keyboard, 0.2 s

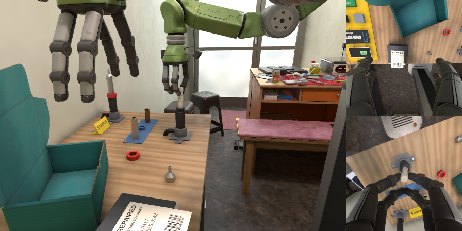R 1 209 779, -3 100 -7, -47 -7 -88, 8, tips 18 -11 146, 18 13 146, -18 5 145, -18 -5 145. L -106 71 349, 0 100 0, 23 0 97, 126, tips 18 74 147, 18 -74 147, -18 -74 147, -18 74 147. Base. Camera 374, -1 36 93, 100 3 0

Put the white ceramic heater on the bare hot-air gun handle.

R> a2 f2 s4 i3 l2 x8
